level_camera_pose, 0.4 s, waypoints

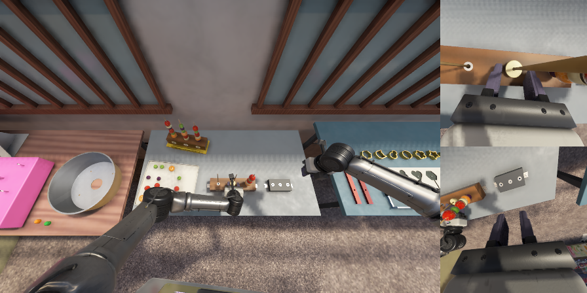R 381 622 177, 0 100 0, 99 0 -10, 24. L 74 853 162, 6 78 62, 100 0 -9, 42. Base. Head 6 64. Camera 940, 0 90 43, 100 0 0
R595655294500600500599500490024 L518713291506578562600500491042 B500500500 E500500

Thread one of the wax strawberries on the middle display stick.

R595656294500600500599500490024 L506712279506578562600500491042
